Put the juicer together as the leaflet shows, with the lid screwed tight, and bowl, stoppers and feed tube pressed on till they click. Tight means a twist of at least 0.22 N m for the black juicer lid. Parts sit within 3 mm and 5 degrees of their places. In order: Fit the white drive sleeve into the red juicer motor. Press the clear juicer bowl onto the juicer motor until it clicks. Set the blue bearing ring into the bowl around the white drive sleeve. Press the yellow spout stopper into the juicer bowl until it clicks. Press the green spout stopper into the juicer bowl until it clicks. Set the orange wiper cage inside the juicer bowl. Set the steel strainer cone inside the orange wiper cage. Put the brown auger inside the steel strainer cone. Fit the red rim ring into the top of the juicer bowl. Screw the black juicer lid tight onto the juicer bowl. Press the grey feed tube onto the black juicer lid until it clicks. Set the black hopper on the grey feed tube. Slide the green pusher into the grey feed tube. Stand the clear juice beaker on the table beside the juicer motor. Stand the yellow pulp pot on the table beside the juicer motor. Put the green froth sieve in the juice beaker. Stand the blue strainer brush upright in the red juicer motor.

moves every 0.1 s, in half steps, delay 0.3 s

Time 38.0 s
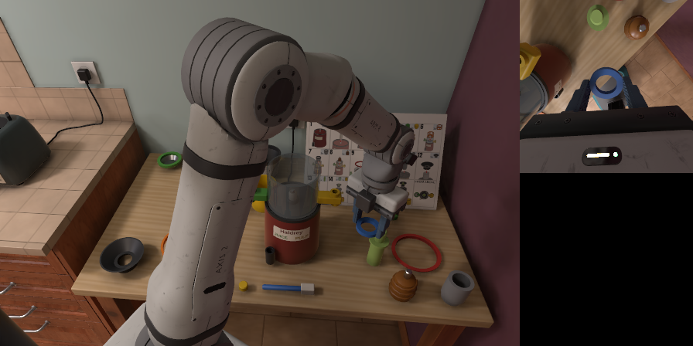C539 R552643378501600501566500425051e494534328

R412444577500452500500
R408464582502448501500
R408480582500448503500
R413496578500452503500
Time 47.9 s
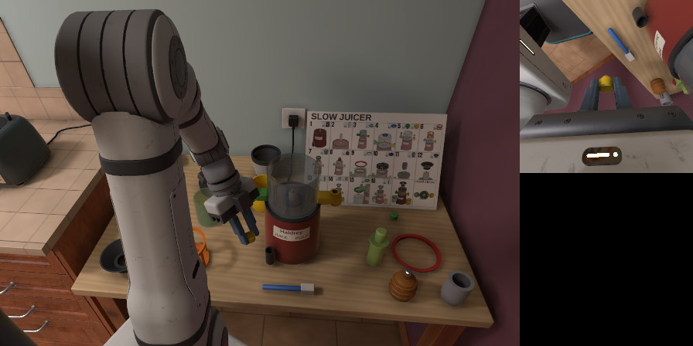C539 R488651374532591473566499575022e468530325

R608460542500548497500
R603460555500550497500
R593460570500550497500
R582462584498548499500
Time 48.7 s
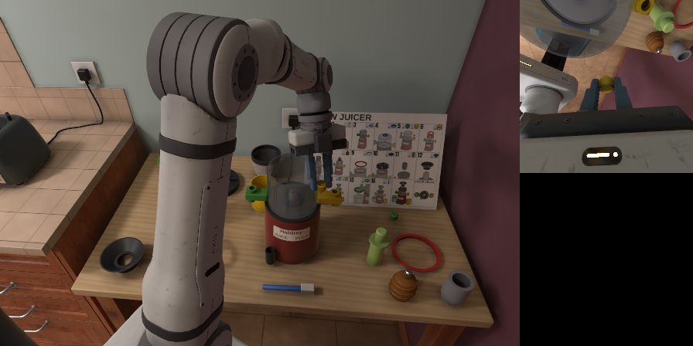C539 R529625391507591459598500518022e485536340

R519578531500514500500
R506584512
R497566500501500498500
R494540498
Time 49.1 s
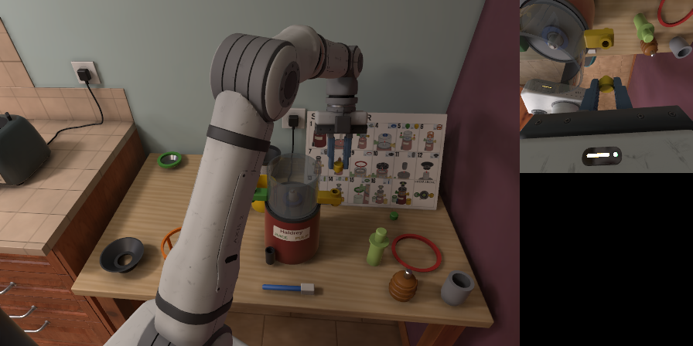C539 R540629407496591458600500492022e497547356

R497518500
R497506500
hold
hold
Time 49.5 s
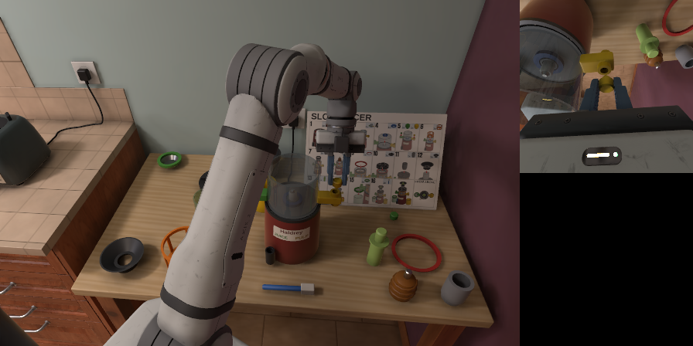C539 R541642409496591458599500490022e500551361

R498506499
R497514500
R497520500
R498522499
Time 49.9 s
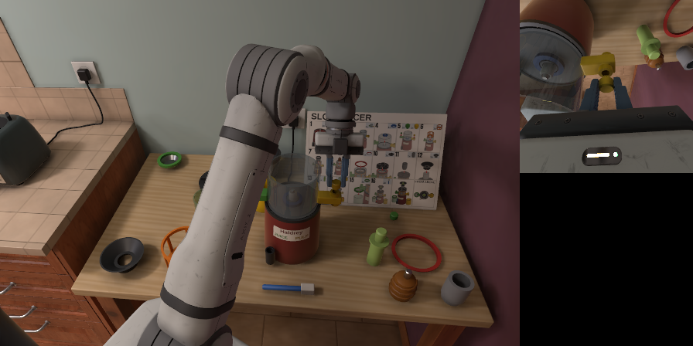C539 R540643409496591458599500490022e500551361

R498520499
R498518499
R498514499
hold
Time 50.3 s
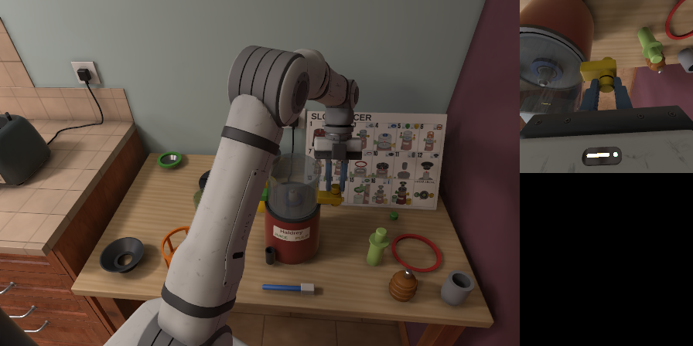C539 R540648409496591458600499490022e500552362

hold
R497504498
R497496498
hold
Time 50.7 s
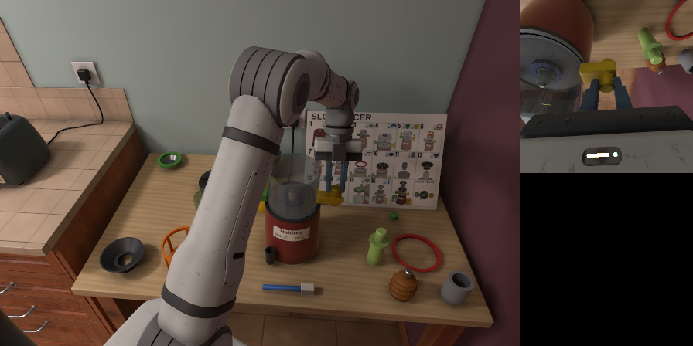C539 R540648409496591458600500490022e501553362

R497494498
hold
hold
R498498499
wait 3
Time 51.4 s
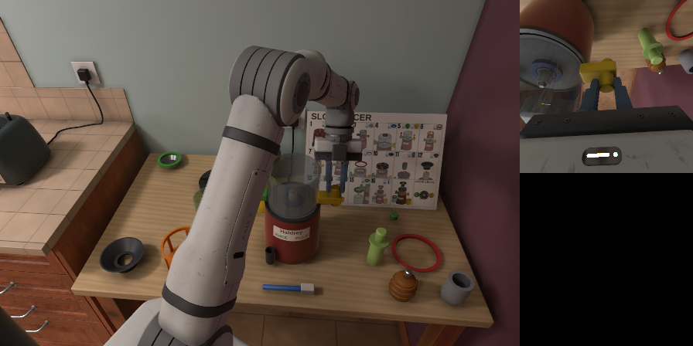C539 R540648409496591458600500490022e501553362

R500500500
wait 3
R500500500500500500514
hold
hold
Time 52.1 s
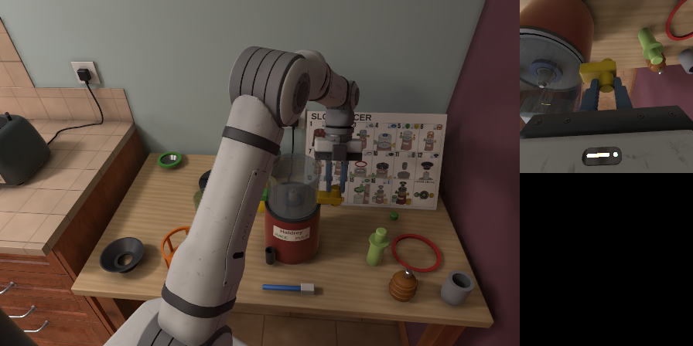C539 R540648409496591458600500490022e501553362

hold
R498494499
R498476499
R500456500
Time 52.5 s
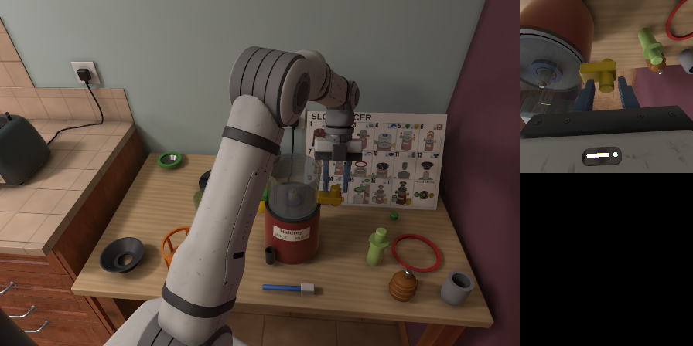C539 R540648409496591458600500490036e501553362

R506440502503502500500
R520440510506502499500
R554466524511500498500
R586502538518500499514
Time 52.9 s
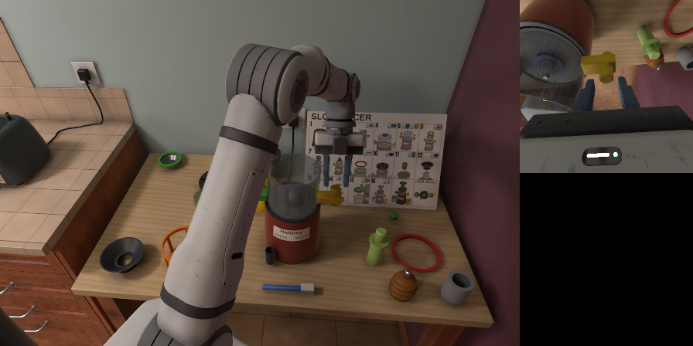C539 R540643409496591458600500490036e500551361

R605534547523500499500
R609552547524500498500
R608564549525500496500
R606574548525500496500
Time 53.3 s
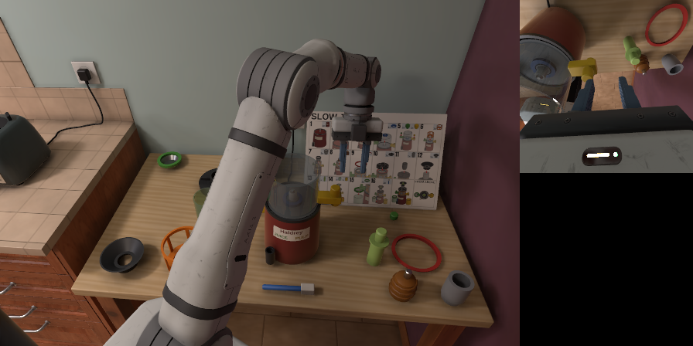C539 R550636414497594466599500489038e504553360

R599584545524498498500
R589590540521498498500
R574592534518500499500
R557590527514500498500
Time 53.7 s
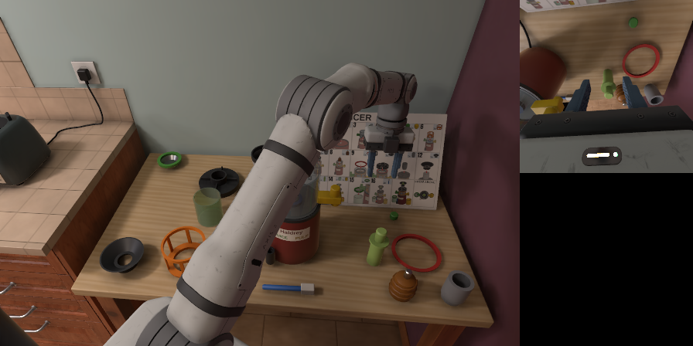C539 R576651425498599485599500489050e517566365

R543590519512500497500
R531590515510500497500
R523590509506500499500
R514584508503500500500
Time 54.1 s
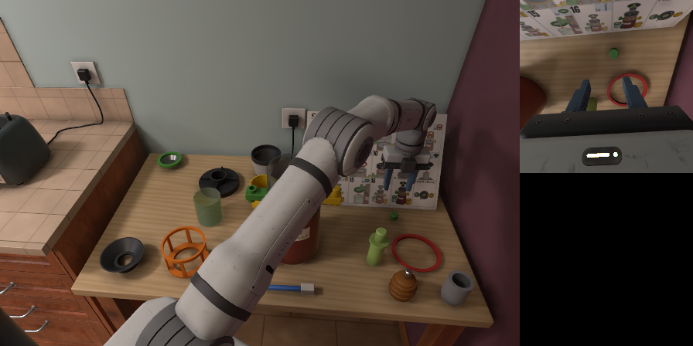C539 R590669432499600496599501490050e529582370

R506564505503500500500
R502540501
hold
R500504500
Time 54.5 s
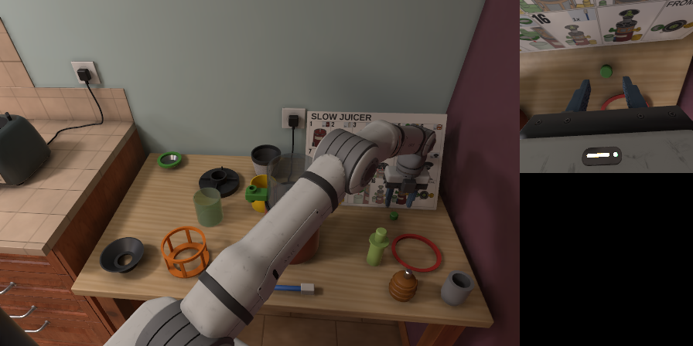C539 R595688434500600500599500490050e534595372

R500500500
hold
R498502499
R498516499
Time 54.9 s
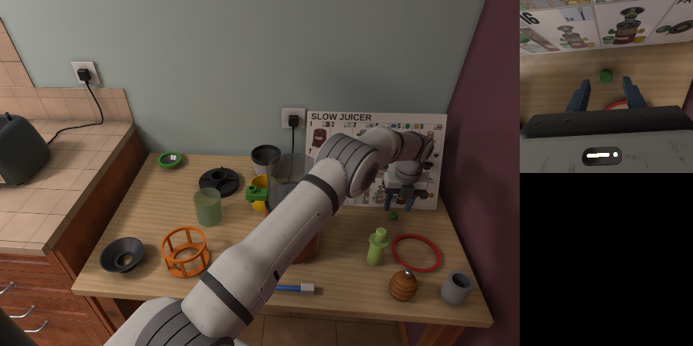C539 R595691434500600501599500490050e535598373

R497532500500500500486
R499540502
R500532500
R500516500
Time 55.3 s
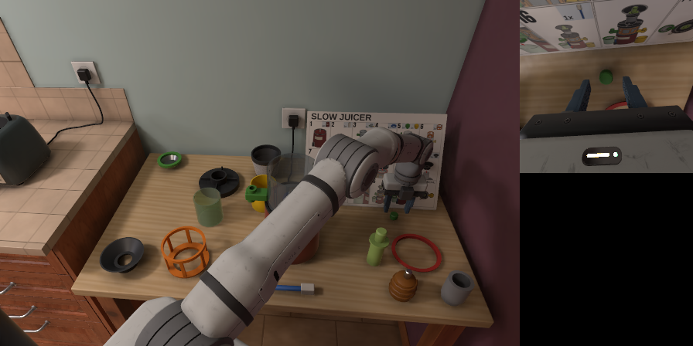C539 R595694434500600501599500490050e535598373

R498506499
hold
R500500500500500500480
R501498498
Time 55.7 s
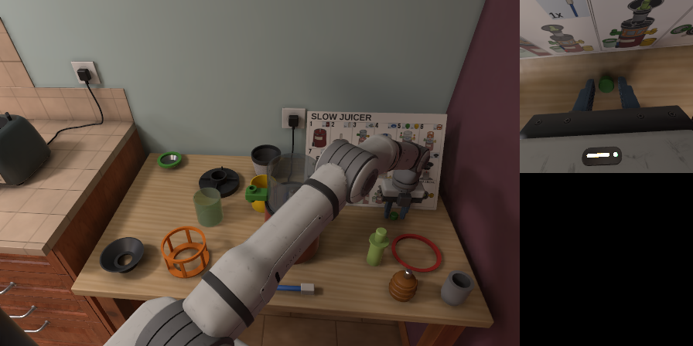C539 R595699434500600501599500490036e536602374

hold
hold
hold
hold
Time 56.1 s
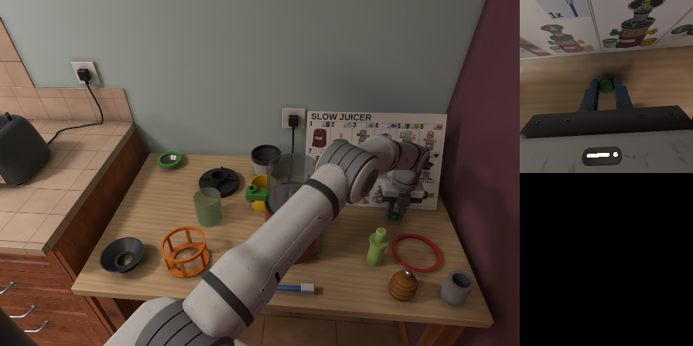C539 R595699434500600501599500490023e536602374

R500482500500500500490
R500460500
R497426500
R496398499
R491378499
R485374497
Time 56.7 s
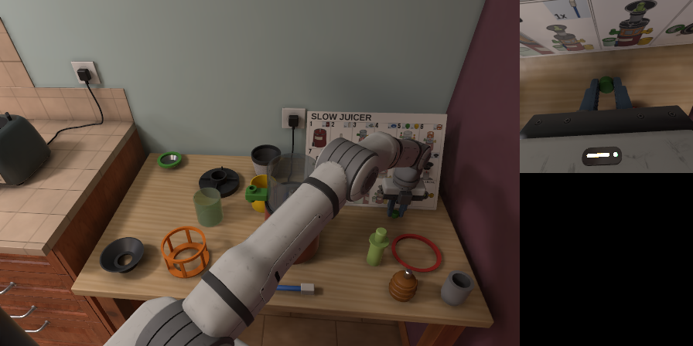C539 R595697434500600501599500490022e535600373

R479372495
R472372494
R463376493
R451382492
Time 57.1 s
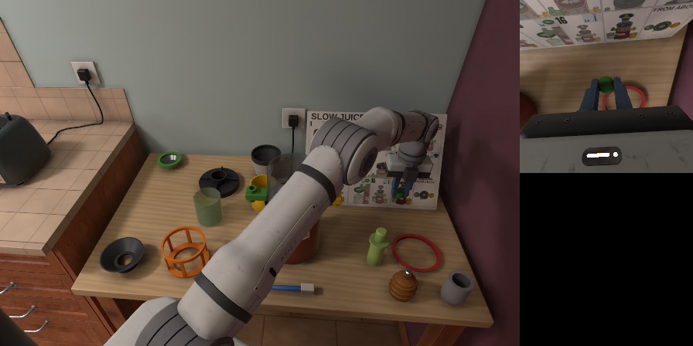C539 R593672434500600501599500490022e531586370

R437390488
R422400485
R406416483
R394436479
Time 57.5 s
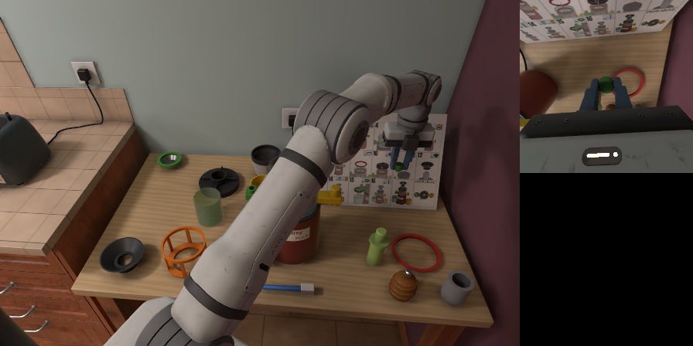C539 R585646432500600501599500490022e523570365

R382458478
R375474478
R375484478
R373486477
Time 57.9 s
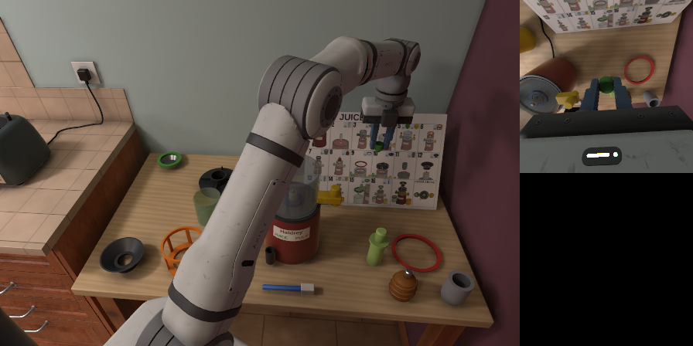C539 R566628429500600501599500490022e509553357

R373486477
R373488477
R373490477
R372494479
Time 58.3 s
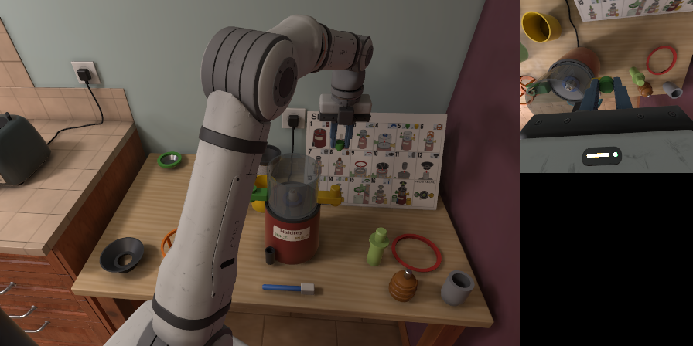C539 R540624424500600501599500490022e493541347

R372502479
R377514479
R393538481
R413560486
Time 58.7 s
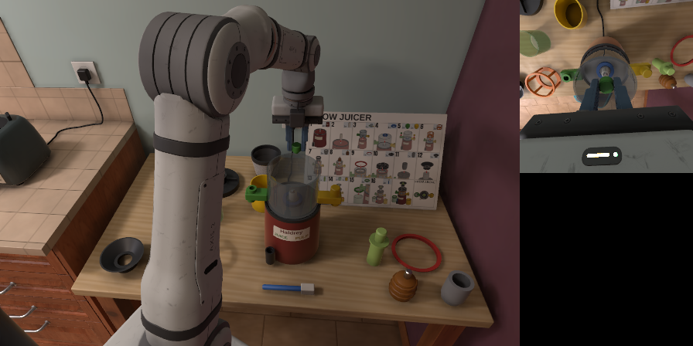C539 R512622419500600501599500490022e480534337

R449578492
R480582497
R498566499
R504540501
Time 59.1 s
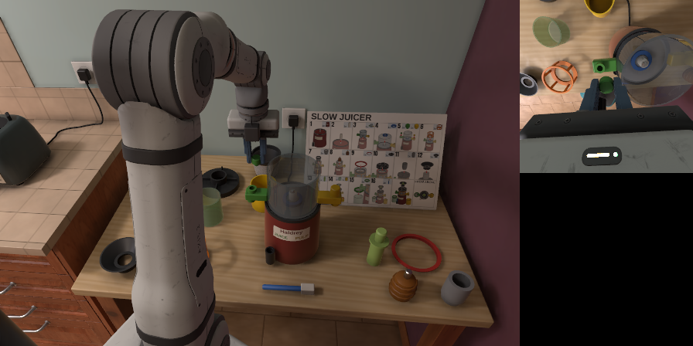C539 R489629415500600500599500490022e473532333

R503518500
hold
R500500500
hold
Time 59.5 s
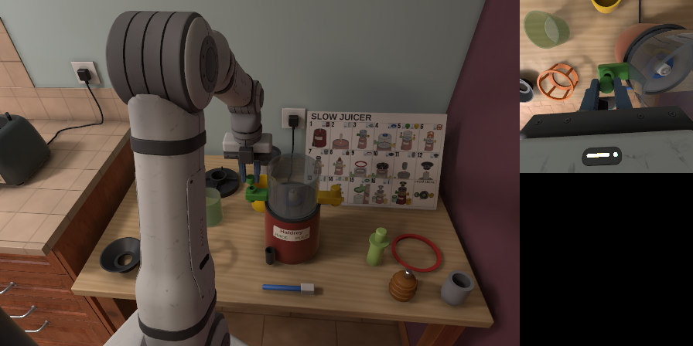C539 R487643415500600500599500490022e473534338

hold
R500506500
R503514500
R503520500
R500522500
R498522499
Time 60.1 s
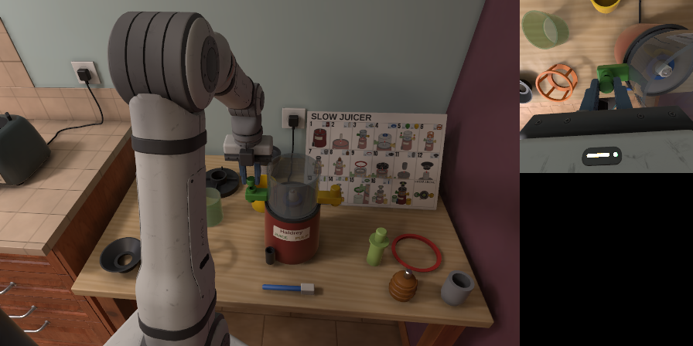C539 R487644415500600500599500490022e473534339

R500518500
R500514500
hold
hold
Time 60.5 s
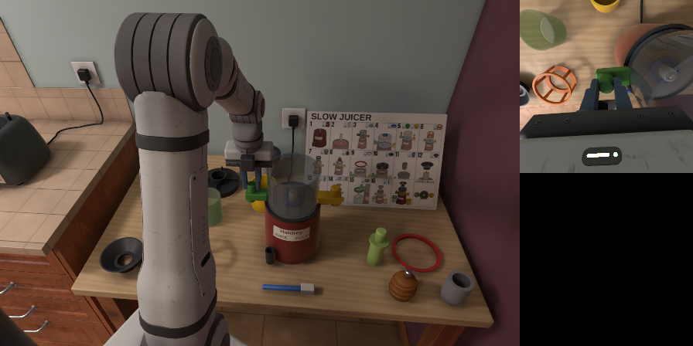C539 R488648415500600500599500490022e474535341

R500506500
R500498500
R500496500
hold
hold
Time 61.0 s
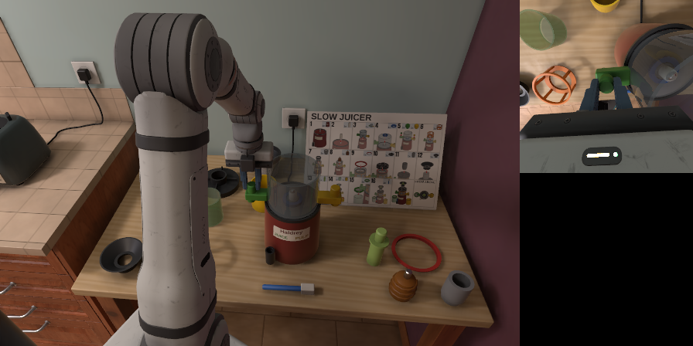C539 R488648415500600500599500490022e474535341

R500500500
hold
hold
hold
R500500500500500500514
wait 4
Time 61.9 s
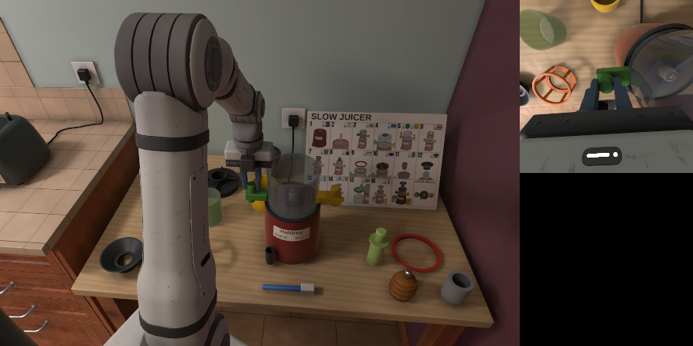C539 R488648415500600500599500490022e474535341

hold
R500492500
R500476500
R500456497
R496438492
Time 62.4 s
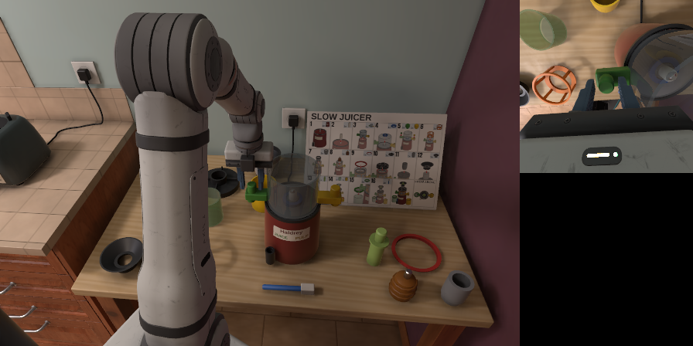C539 R488648415500600500599500490036e474535341

R486440482500500500535
R472466464
R458502445
R447538430
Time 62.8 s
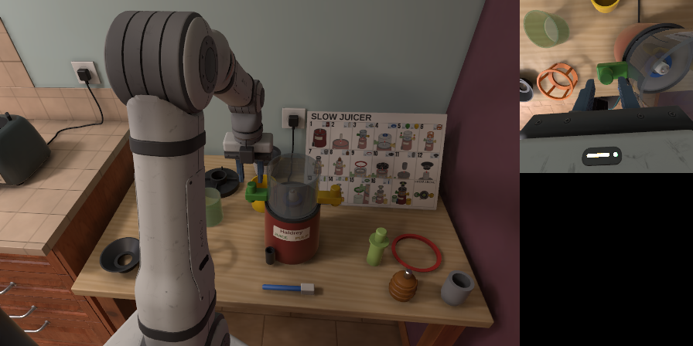C539 R487640414500600501599500490036e473533336

R435562426
R427576437
R419580456
R410580477
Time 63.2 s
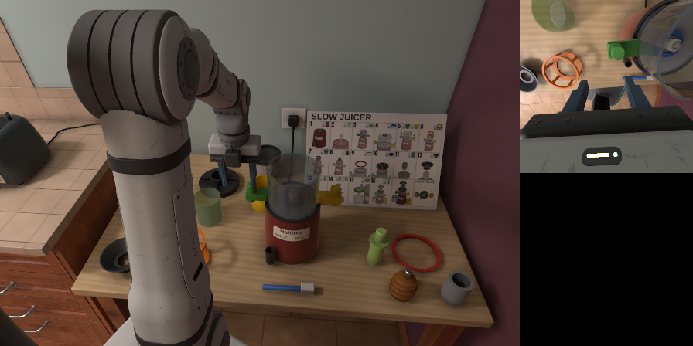C539 R479639404500600501599500490061e470530326

R406578496
R405576512
R410574521
R425570522
